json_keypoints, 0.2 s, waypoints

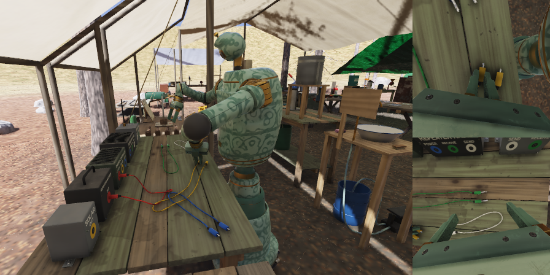R 396 -324 182, 37 11 -92, 24 -97 -2, 110. L 273 25 16, -15 -36 -92, -93 38 0, 13. Base. Camera 427 1017 447, -19 -94 -29, -98 20 -1
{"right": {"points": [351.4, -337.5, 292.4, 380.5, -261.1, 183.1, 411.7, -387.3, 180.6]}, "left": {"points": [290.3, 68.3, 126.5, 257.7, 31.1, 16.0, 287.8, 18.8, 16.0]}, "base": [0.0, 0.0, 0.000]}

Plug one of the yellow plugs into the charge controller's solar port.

{"right": {"points": [351.3, -337.2, 292.5, 380.4, -260.9, 183.2, 411.6, -387.1, 180.7]}, "left": {"points": [293.8, 70.2, 138.1, 267.5, 30.1, 27.6, 286.3, 22.9, 27.6]}, "base": [0.1, 0.0, 0.000]}
